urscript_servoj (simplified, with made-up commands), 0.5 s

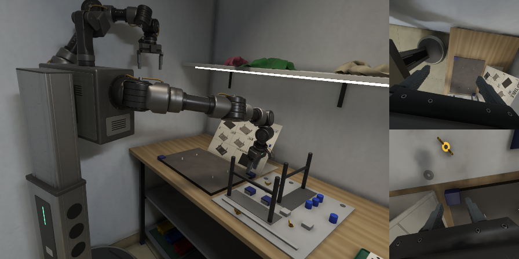R joints 82 49 -105 37 -70 25 9, 566 -579 52, 7 20 -98, -96 28 -1, 52. L joints 152 -4 -119 80 -72 67 52, 451 20 527, 0 0 -100, 90 -43 0, 110. Torso joints 757. Base. Camera -543 -849 573, 83 47 -29, 51 -86 6
right: servoj([1.4231, 0.8472, -1.8344, 0.6543, -1.2150, 0.4362, 0.1576])
right: rq_move(134)
left: servoj([2.6554, -0.0733, -2.0768, 1.3955, -1.2543, 1.1629, 0.9154])
left: rq_move(0)
set_torso([0.757])
set_base([0.000, 0.000, 0.0000])

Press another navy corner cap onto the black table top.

right: servoj([1.5716, 0.9760, -2.0439, 0.9571, -1.2004, 0.4107, -0.5891])
right: rq_move(127)
left: servoj([2.6556, -0.0706, -2.0735, 1.3993, -1.2546, 1.1603, 0.9182])
set_base([0.000, 0.000, -0.0001])
